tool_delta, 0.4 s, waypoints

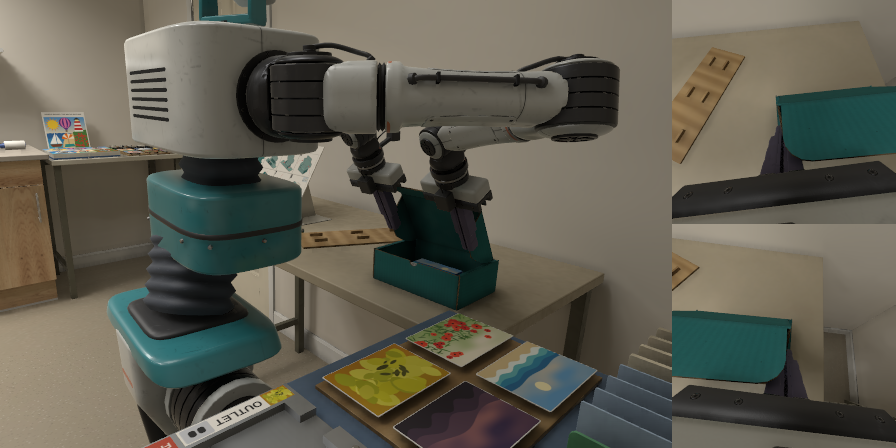R 287 279 926, 38 86 34, 64 2 -77, 2. L 146 279 1081, 38 86 34, 70 -2 -71, 2. Base. Camera 415, 1 26 97, 100 -2 0

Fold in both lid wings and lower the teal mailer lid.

R474502521501532501516 L472498520499532500498 B500500500
